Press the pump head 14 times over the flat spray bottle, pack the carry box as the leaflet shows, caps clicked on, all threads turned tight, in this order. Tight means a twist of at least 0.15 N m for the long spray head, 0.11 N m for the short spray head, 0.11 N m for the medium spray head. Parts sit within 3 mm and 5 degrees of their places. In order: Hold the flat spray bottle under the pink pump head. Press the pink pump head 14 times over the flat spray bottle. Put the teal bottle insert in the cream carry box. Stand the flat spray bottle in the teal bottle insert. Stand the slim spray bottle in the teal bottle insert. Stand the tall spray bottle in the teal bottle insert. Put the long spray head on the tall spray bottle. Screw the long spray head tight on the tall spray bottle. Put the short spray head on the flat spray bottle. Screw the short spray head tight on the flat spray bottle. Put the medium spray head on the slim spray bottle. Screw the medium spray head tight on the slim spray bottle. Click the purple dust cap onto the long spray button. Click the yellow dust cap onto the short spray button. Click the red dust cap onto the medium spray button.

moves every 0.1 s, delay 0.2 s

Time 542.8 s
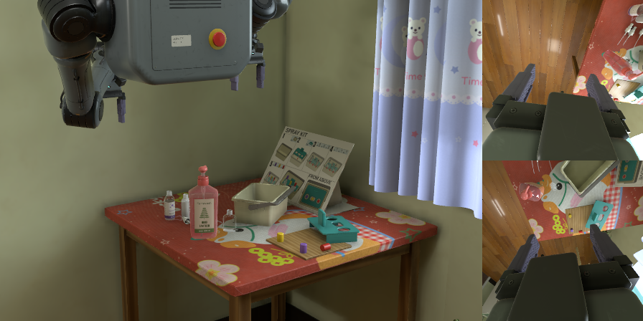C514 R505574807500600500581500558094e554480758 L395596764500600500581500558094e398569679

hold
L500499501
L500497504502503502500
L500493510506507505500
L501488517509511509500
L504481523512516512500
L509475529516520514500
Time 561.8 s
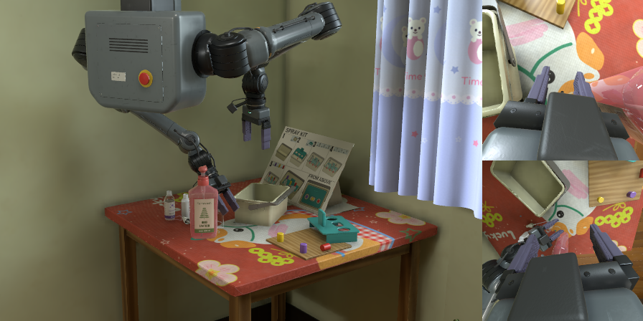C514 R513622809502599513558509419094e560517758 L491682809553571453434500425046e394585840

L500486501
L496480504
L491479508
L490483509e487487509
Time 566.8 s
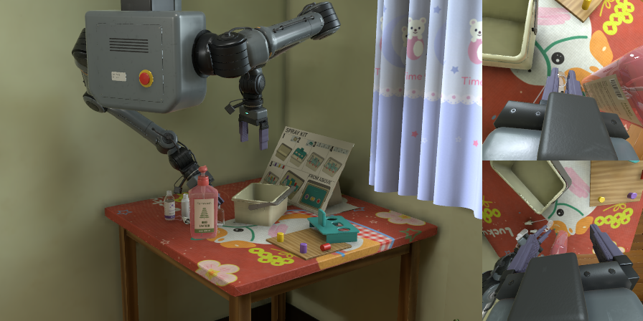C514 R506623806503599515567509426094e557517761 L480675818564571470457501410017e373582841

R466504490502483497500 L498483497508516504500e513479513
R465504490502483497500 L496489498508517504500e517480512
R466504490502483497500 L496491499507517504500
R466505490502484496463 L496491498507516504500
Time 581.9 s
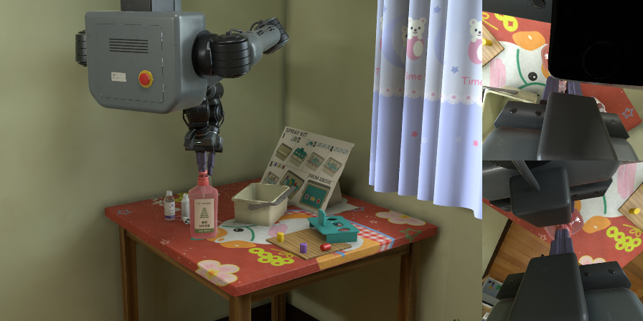C514 R467641795504596526599500484000e523529789 L469648805493591460402501519017e412548850

R500488500
R500490500
R500498500
R500505500
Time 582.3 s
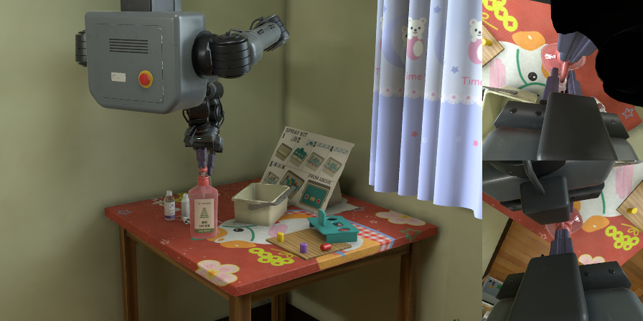C514 R467637795504596526599500484000e523527788 L469648805493591460402501519017e412548850

R500510500
R500513500
R500514500
R500511500
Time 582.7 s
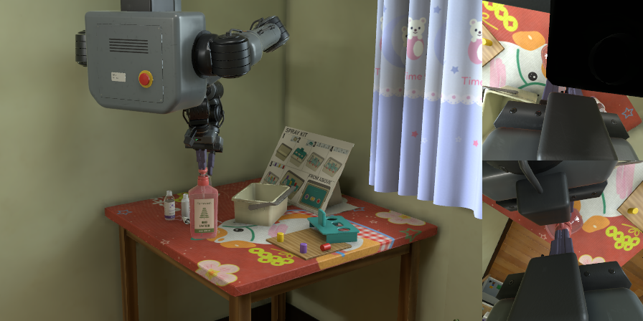C514 R467639795504596526599500484000e523528788 L469648805493591460402501519017e412548850

R500506500
R500497500
R500488500
R500490500
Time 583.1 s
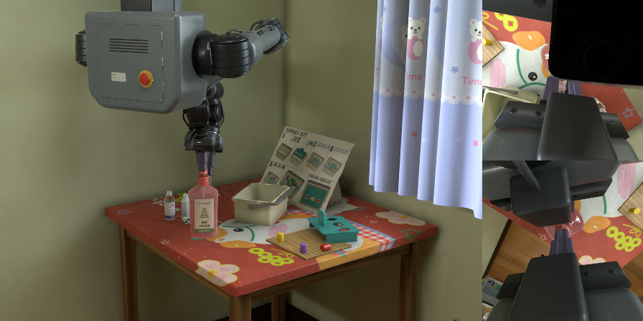C514 R467640795504596526599500484000e523529789 L469648805493591460402501519017e412548850

R500498500
R500505500
R500510500
R500513500
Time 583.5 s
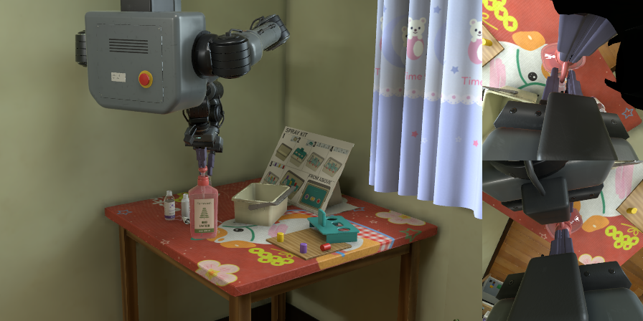C514 R467638795504596526599500484000e523527788 L469648805493591460402501519017e412548850

R500514500
R500511500
R500506500
R500497500
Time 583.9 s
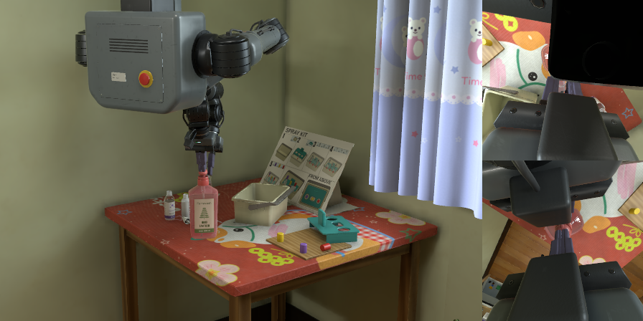C514 R467641795504596526599500484000e523530789 L469648805493591460402501519017e412548850

R500488500
R500490500
R500498500
R500505500
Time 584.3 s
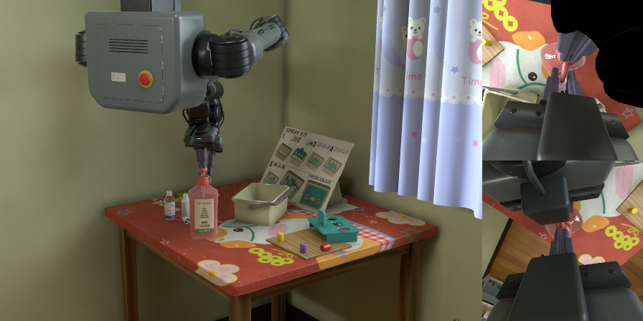C514 R467637795504596526599500484000e523527788 L469648805493591460402501519017e412548850

R500510500
R500513500
R500514500
R500511500
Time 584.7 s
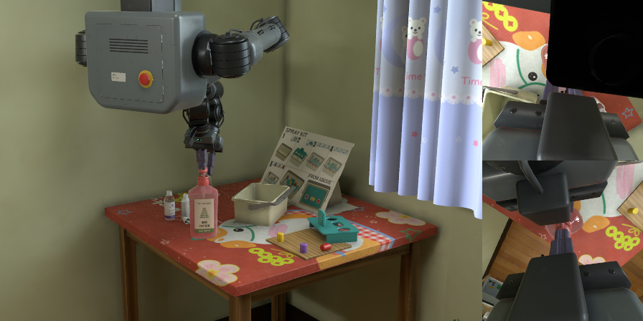C514 R467640795504596526599500484000e523529789 L469648805493591460402501519017e412548850

hold
hold
R500497500
R500488500
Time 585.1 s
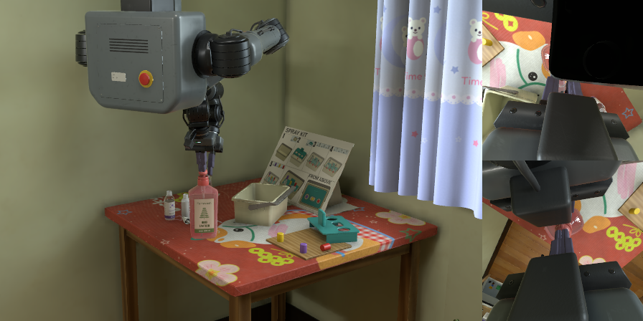C514 R467641795504596526599500484000e523530789 L469648805493591460402501519017e412548850

R500491500
hold
R500505500
R500510500
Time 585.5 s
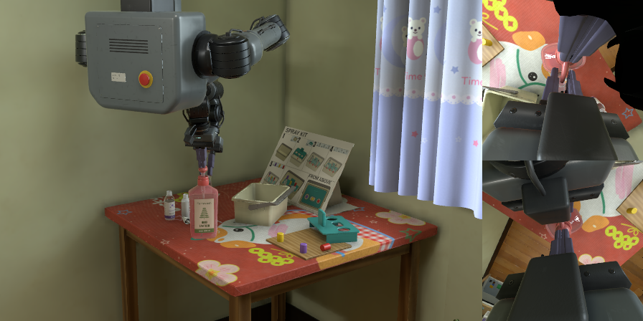C514 R467637795504596526599500484000e523527788 L469648805493591460402501519017e412548850

R500513500
R500514500
R500511500
hold
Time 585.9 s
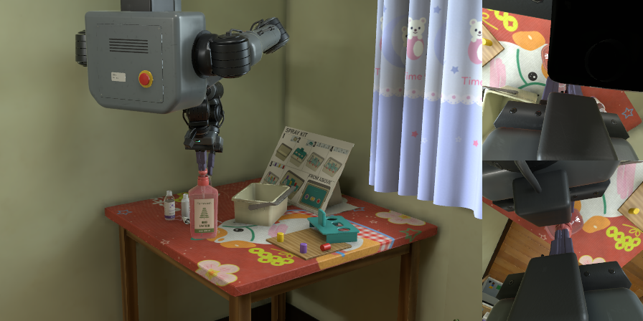C514 R467641795504596526599500484000e523530789 L469648805493591460402501519017e412548850

hold
hold
hold
hold
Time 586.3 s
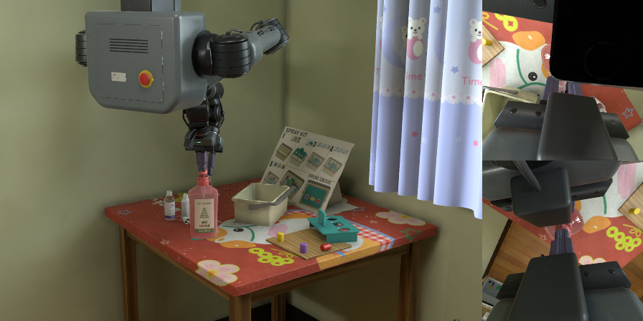C514 R467641795504596526599500484000e523530789 L469648805493591460402501519017e412548850

hold
hold
hold
R500493499
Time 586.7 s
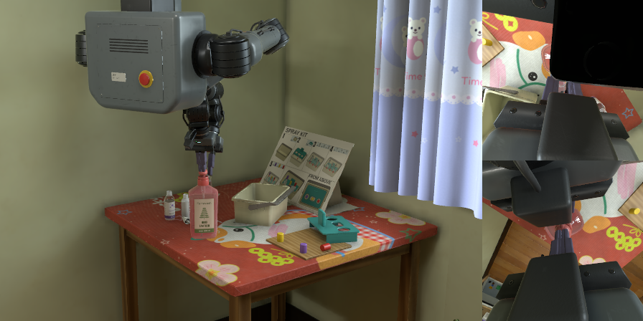C514 R467641795504596526599500484000e523530789 L469648805493591460402501519017e412548850

R500477499
R500469500
R500468500500504501540 L500500502
R500479500501522506500 L502501511
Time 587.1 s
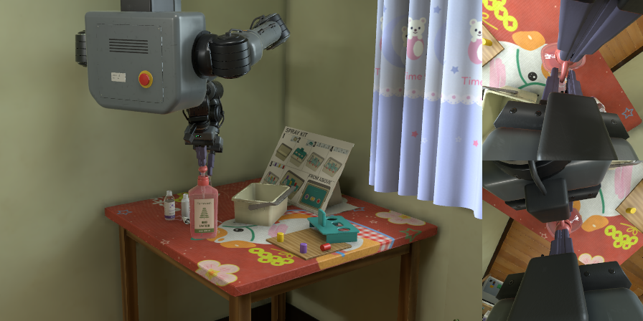C514 R467634795504596526599500484000e523526788 L469648805493591460402501519017e412548850

R500493500502541511500 L504502521
R500500500502550513500 L501502528498498500500
R500500501502552514500e503509500 L496502532496495500500
R500500501502551514500 L487502532493491500500
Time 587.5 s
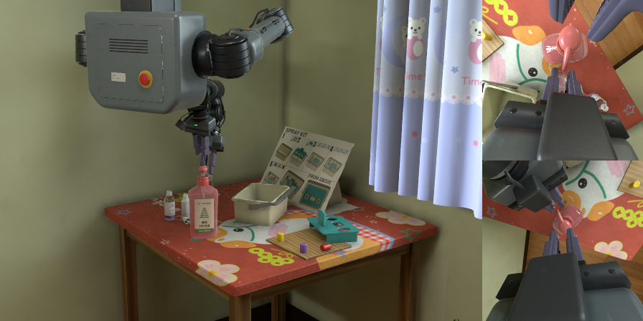C514 R467627795504597526576513437031e527522786 L470649813493591458402501518017e411548851

R503501501502548513500 L481501530490488500500
R516507501500536508500 L479500529489488500500
R530514502496524504500 L479500529489488500500
R538516503495518503500 L481500529490487500500
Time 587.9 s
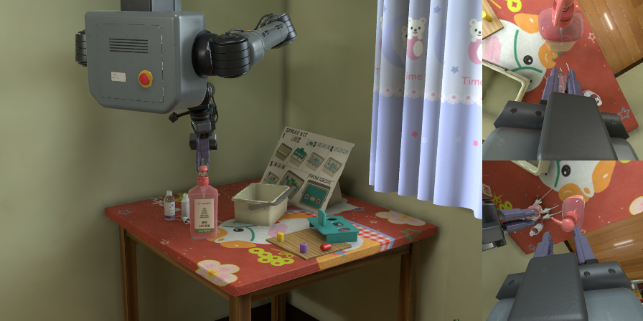C514 R470628796505597524516523404040e531526785 L463649826501584446400502502017e399549853

R539516502495517503500 L480500529490488500500
R538516502495516503500 L482499526490489500500
R538516503495516502500 L485499522492491500500
R538516503495516501500 L490500515495494500500
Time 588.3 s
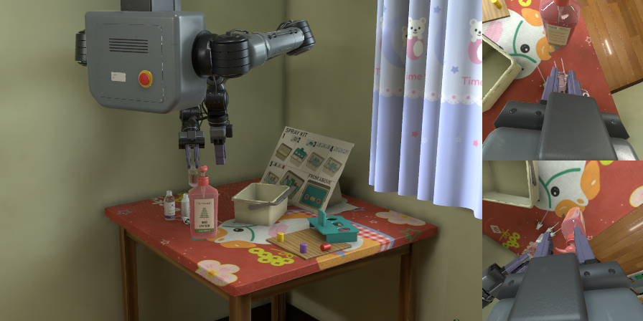C514 R487635797506599515488516402040e547531775 L454649839512575434401501483017e391552854

R538516503495517501500e519505482 L494500508497496500500
R538516503495517501500 L497500504498498500500
R538515503495516501500 L499500502499499500500
R538515503495517501500 L500500501
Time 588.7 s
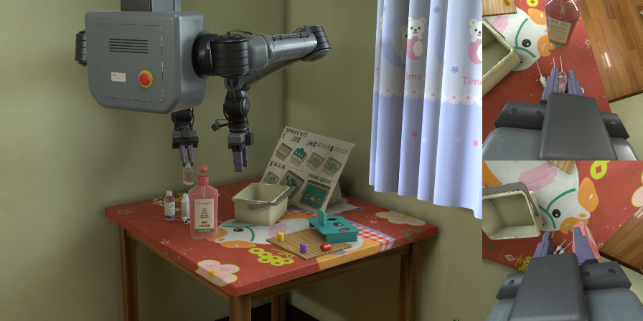C514 R502641798507600507466509406040e554534769 L451648843517571431403500476017e389553853

R538515503496517500500
R538516503496516499500
R537516503495517499500
R538515503495517499500
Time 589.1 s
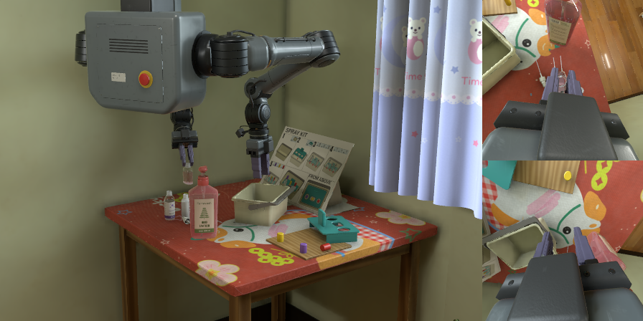C514 R521649800506600497441501419040e561538761 L451648844517570431403500476017e389553853

R538515503495517498500
R538516503495517497500
R537516503496516497500
R537515503496516497500
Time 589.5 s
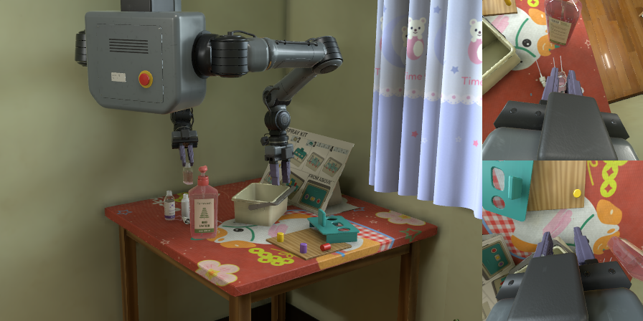C514 R538656801507599487422497438040e562543759 L451648844517571431403500476017e389553853

R538515503495516497500
R538515503495516497500
R537515503496516496500
R533513503496515496500
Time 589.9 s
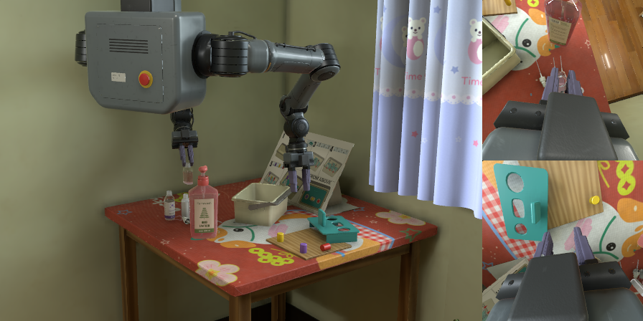C514 R555663802507597478409497460040e560549761 L451648844517571431403500476017e389553853

R527511502496512497500
R519507502498508498500
R511504501499505498500
R506503500
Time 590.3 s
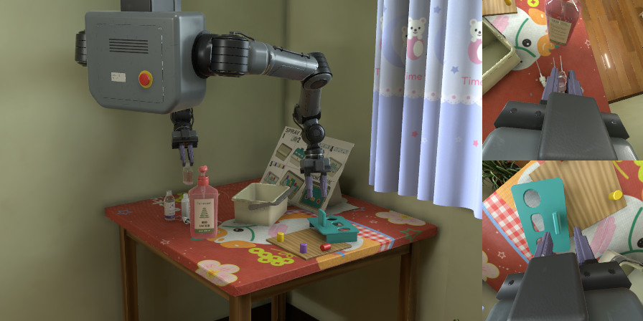C514 R566667803506596472403499476040e555554765 L451648844517571431403500476017e389553853

R503502501500501500500
hold
hold
hold
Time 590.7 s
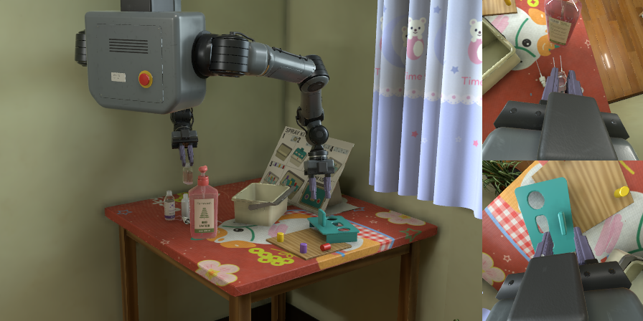C514 R568669803506596471402500480040e553557767 L451648844517571431403500476017e389553853

R500512496
R501524493500499499500
R500526491
R500521494
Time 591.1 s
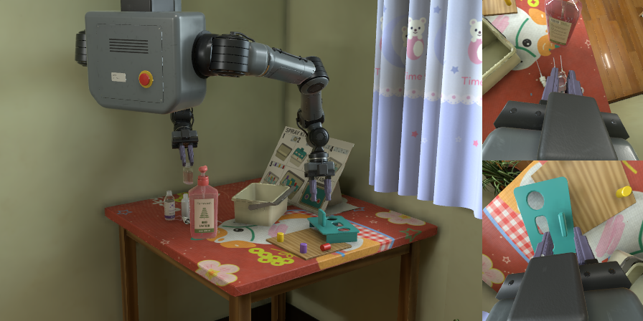C514 R569674802506595471402500479040e552560767 L451648844517571431403500476017e389553853

R502519495
R502517495
R501510496
hold
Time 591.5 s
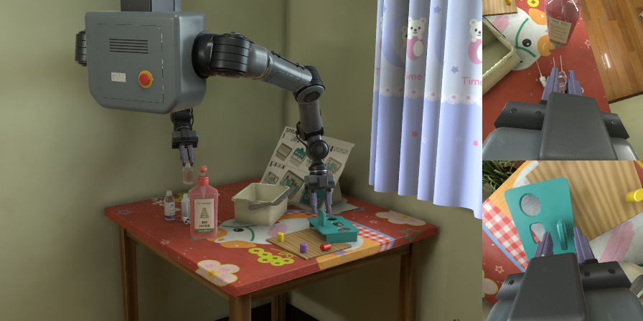C514 R569682799507595471402501479040e549566767 L451648844517571431403500476017e389553853

R500500501
R500500501500500500460
hold
hold
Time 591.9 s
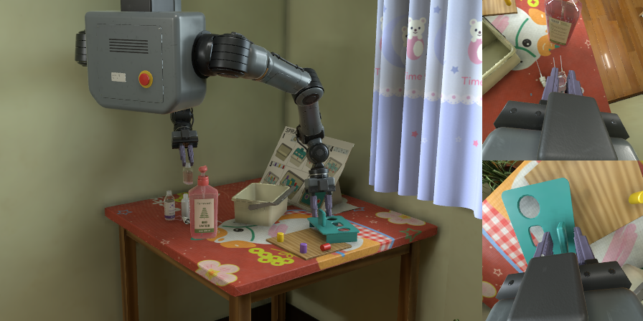C514 R569683799507595471402501479040e549567766 L451648844517571431403500476017e389553853

hold
hold
hold
hold
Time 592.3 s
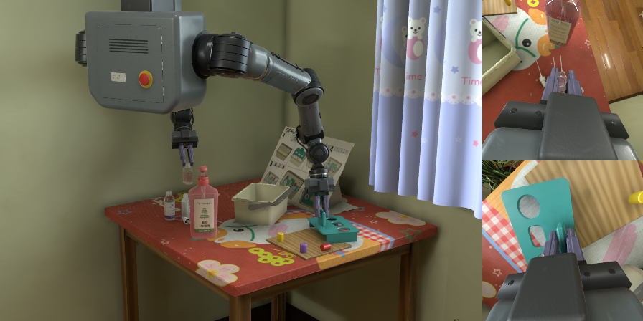C514 R569683799507595471402501479014e549567767 L451648844517571431403500476017e389553853

hold
hold
hold
hold
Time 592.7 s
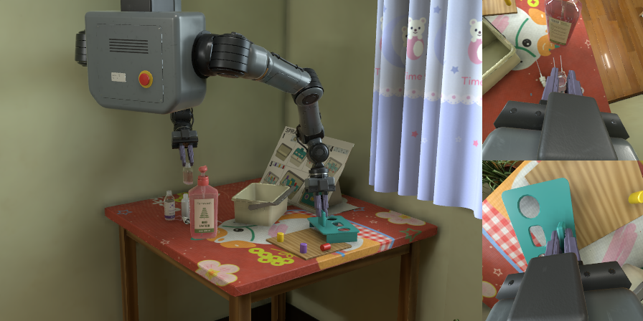C514 R569683799507595471402501479012e549567767 L451648844517571431403500476017e389553853

hold
hold
R499484500500501500500
R498468501500503499500
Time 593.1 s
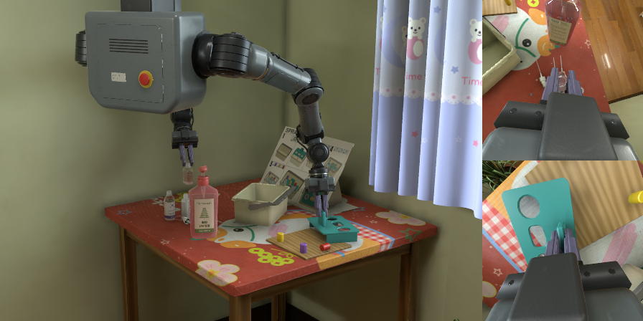C514 R569683799507595471402501479012e549567767 L451648844517571431403500476017e389553853

R499461505502508497500 L501500501
R496463507503514497500
R493469507503517496500
R493474508503517496500
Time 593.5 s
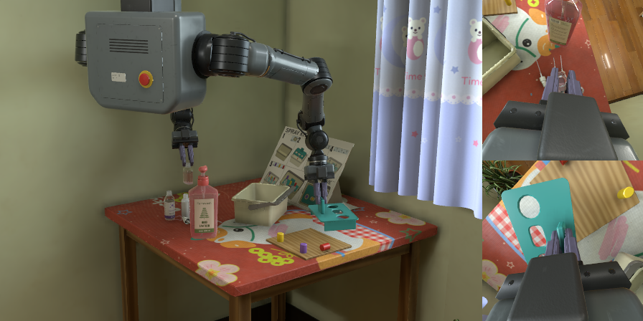C514 R568668801507596473400504491012e557556762 L451648844517570431403500476017e389553853

R493477509504517496500
R493478508504517496500e506485497
R493479508503517495500
R493479509503517496500e503487498
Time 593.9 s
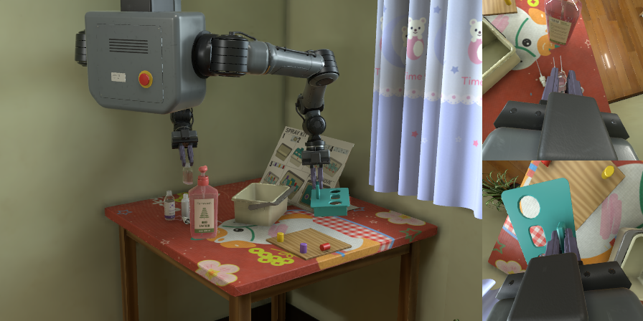C514 R564657804506597477402510518012e561549760 L451648844517570431403500476017e389553853

R493482508504517496500e503485499
R493484508504518496500
R493487509503518497500
R493490508503517497500e499491503
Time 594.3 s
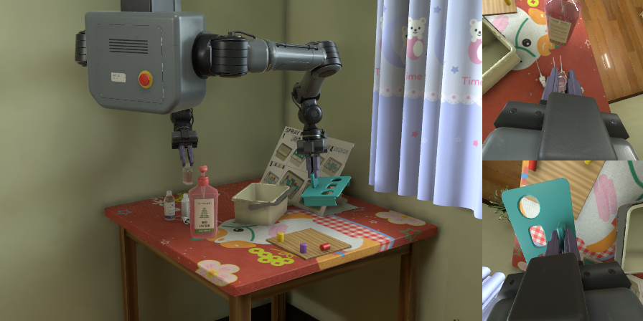C514 R562650807507598480410514541012e562545759 L451648844517570431403500476017e389553853

R493492508504517497500e500490503
R494493509504518497500
R493496508503518498500
R493498508503517498500
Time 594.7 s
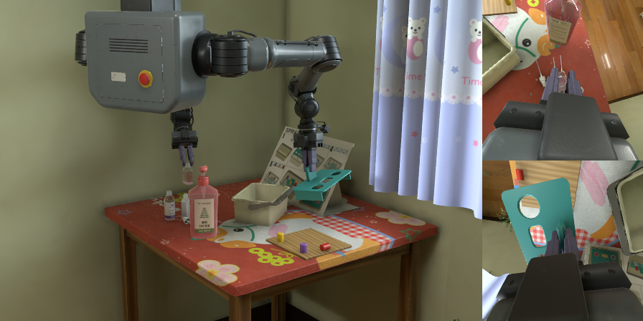C514 R558645812506599484428515567012e562541759 L451649844517571431403500476017e389553853

R493499508504517497500
R493499509504518498500
R493500509504518498500e499502501
R493500509504517498500e498496504
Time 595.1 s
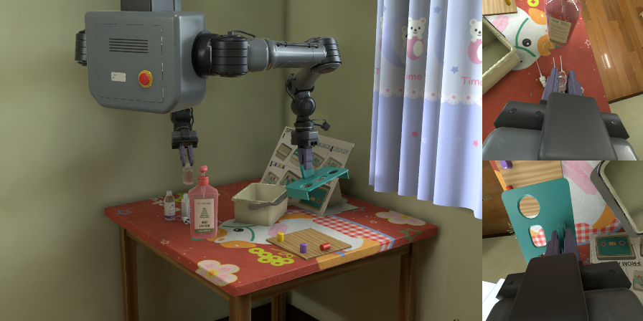C514 R555645815505599488449513585012e562543759 L451649844517570431403500476017e389553853

R493500508504517498500e498495505
R493499508504518498500
R494500508503518498500
R493500509503517498500
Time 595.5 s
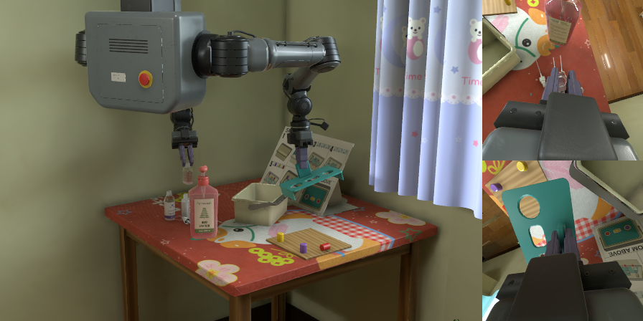C514 R552645819506600493475508596012e561542761 L451648844517571431403500476017e389553853

R493499509504517498500
R493500508504518499500
R494500508504518499500
R493500508504517500500
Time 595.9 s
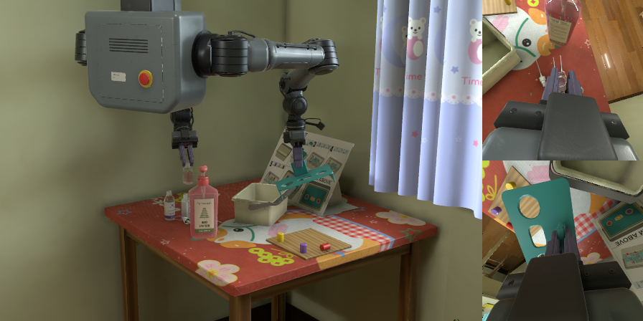C514 R549645823507600497502503600012e560544761 L451649844517571431403500476017e389553853

R493500508503517500500
R494500508503517500500
R496499505502510500500
R498499502501503500500
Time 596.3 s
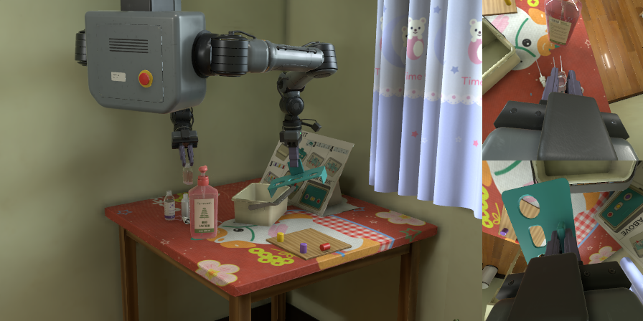C514 R546645826507600500528498596012e559546762 L451649844517571431403500476017e389553853

R500500500
hold
hold
hold
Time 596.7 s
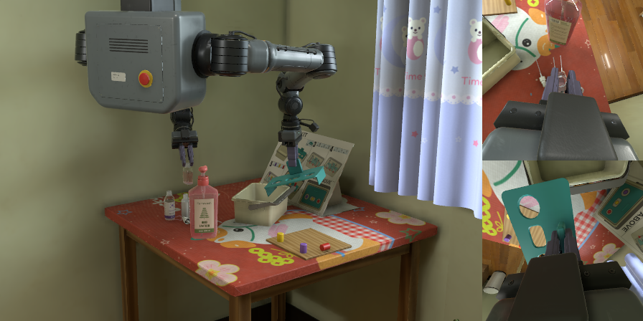C514 R546645827507600501531497595012e559547762 L451649844517571431403500476017e389553853

R497499504501508500500
R494499507503515501500
R492500508504518501500
R493500509504518501500
